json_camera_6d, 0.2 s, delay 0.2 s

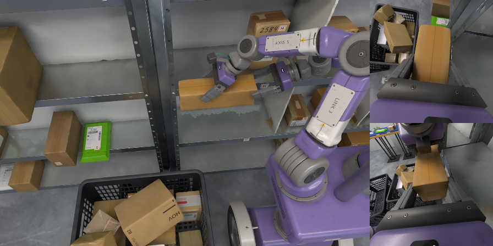R 245 -134 943, -90 29 34, -6 -83 55, 76. L 70 -123 941, -60 47 64, -3 -82 57, 81. Camera 1666, -1 -58 -81
{"right": {"position": [0.245, -0.134, 0.943], "rotation": [-0.439, -0.476, -0.762, -0.061, -0.831, 0.554], "gripper": 0.076}, "left": {"position": [0.070, -0.123, 0.941], "rotation": [-0.796, -0.327, -0.509, -0.028, -0.820, 0.571], "gripper": 0.081}}

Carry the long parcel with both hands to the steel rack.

{"right": {"position": [0.276, -0.181, 0.952], "rotation": [-0.405, -0.582, -0.705, 0.170, -0.806, 0.568], "gripper": 0.071}, "left": {"position": [0.104, -0.205, 0.969], "rotation": [-0.760, -0.493, -0.424, 0.208, -0.802, 0.560], "gripper": 0.075}}
